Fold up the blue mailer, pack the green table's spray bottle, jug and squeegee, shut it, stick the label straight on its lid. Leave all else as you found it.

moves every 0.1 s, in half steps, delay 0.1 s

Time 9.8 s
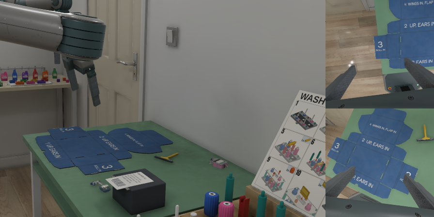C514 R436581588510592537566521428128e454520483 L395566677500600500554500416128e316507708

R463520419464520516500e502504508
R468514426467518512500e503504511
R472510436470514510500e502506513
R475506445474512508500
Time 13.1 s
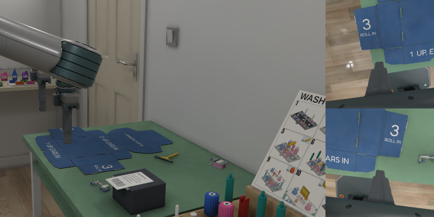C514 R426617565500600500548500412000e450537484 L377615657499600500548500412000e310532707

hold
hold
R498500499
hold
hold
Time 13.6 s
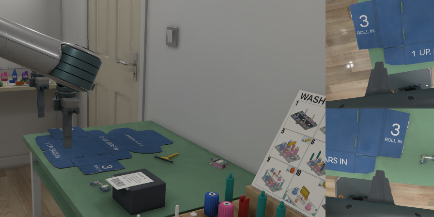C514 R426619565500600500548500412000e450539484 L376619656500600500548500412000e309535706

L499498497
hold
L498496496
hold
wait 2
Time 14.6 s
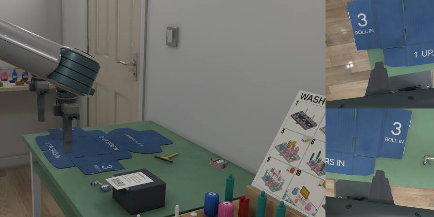C514 R426626565500600500548500412000e449542485 L376625656499600500548500412000e310538705

R501578498e488534509 L501580503
R499562497 L499562502
R498538499 L498538499
R498518499
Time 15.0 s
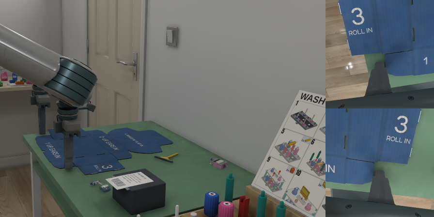C514 R426639565500600500548500412000e447548486 L377639657500600500548500412000e310545702

hold
L498506499
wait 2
R496504507 L505502489e514500497
R493502512 L508500479e519500495
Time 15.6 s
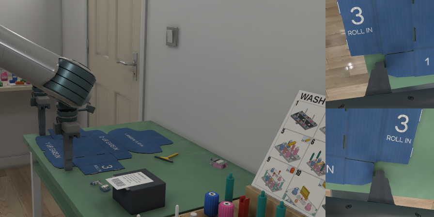C514 R426639565500600500548500412000e446549486 L377639657500600500548500412000e310546702

R493500512 L509500477
L508498484497500498500
L505486489490500494500
L504474490480500487500
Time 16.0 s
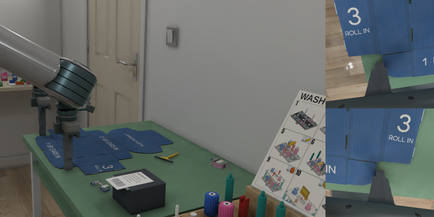C514 R426639566500600499548499412000e446549487 L378639654500600501548501412000e312546701

L506464487468500483500
L506464483462500479500
L509466477456500475500
L512468472455500474500
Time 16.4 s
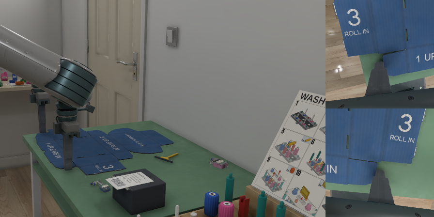C514 R426639566500600499548499412000e446549487 L378635654507599487547485413000e303544704

L516470467455502474500
L521470459456502475500
L531468439469500481500
L540466428e528510493
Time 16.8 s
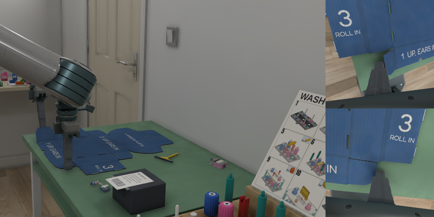C514 R425639566500600499548499412000e446549487 L380630649520591462543458420000e292543706

L546478413497500498500e567516487
L548498410507500504500
L544528414519500512500
L537550429528500515500
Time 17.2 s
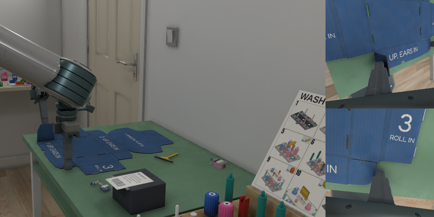C514 R425639566500600500548499412000e446549487 L387627637523588458541452423000e299546704

L526556450527500514500
R496500502 L516552470523500509500
R495500504 L507534485
R495500509
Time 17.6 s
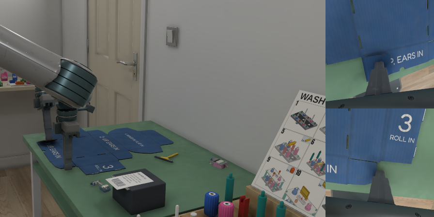C514 R425639566500600500548500412000e446549487 L392635627516594471545467417000e316552697

L499508497
R495498509502500501500
R494486510510500506500
R493474512521500511500
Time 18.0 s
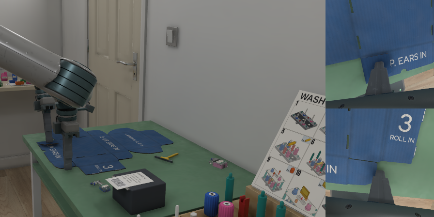C514 R425639566501600499547499412000e446549488 L393637627515595474545470416000e318553696

R491464515533500518500
R487462520541500521500
R485464524545500523500
R482468529546500524500
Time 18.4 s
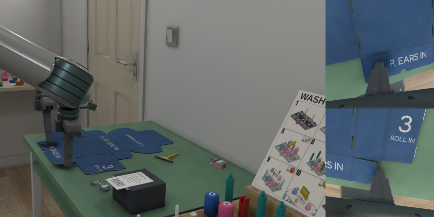C514 R425635567493599513547514413000e445547478 L393637627515595474545470416000e318553696

R478470536546500524500
R474472543545500523500
R464470562533500518500
R462468573e506514532
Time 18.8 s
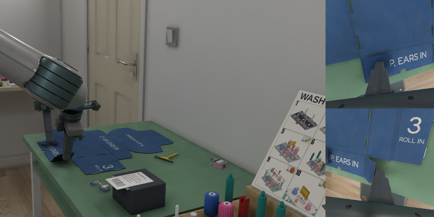C514 R422630571480591536543541420000e442546466 L393637627515595474545470416000e318553696

R454478587505500503500e518522574
R450498589495500497500
R453526584483500489500
R460548572474500484500
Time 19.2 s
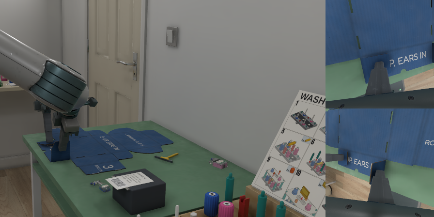C514 R416627584477588542542548423000e443549474 L393637627515595474545470416000e318553696

R470554552474500484500
R482550533480500487500
R491534515488500493500
R497512501493500496500 L496502500500500500500
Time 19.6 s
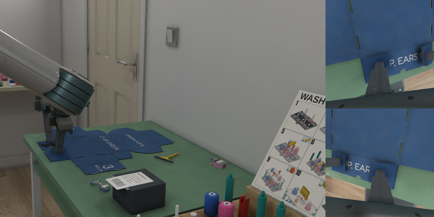C514 R410635594484594530545534417000e444556494 L393637627515595473545469416000e318553696

R507472481493500496500 L488470516503500502500
R521438459490500496500e523452481 L477436537507500504500
R545426431489500495500e527434456 L468424572510500506500
R565438418488500493500e523432444 L465438596514500508500
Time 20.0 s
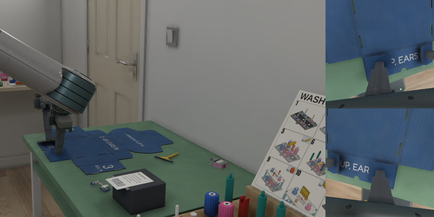C514 R411633592487596525546528416000e445555496 L392633629514596475545471416000e317550698

R588466441486500492500 L499464605514500508500
R610484478485500493500 L542482603514500508500e524458507
R623494515485500493500 L579492596514500508500e559470492
R630498533485500493500 L599496591514500508500e580474481
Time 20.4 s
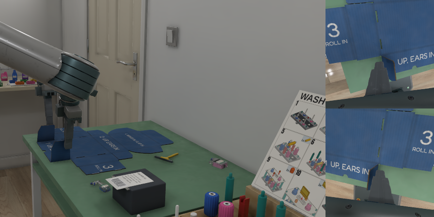C514 R424625583491598518547520414000e449545489 L390625645510598482546480414000e314541703

R628498539486500492500 L605498586515500507500
R628498539486500492500 L603498585515500507500
R629500530486500492500 L597502590515500507500
R633504521486500492500 L589504600515500507500
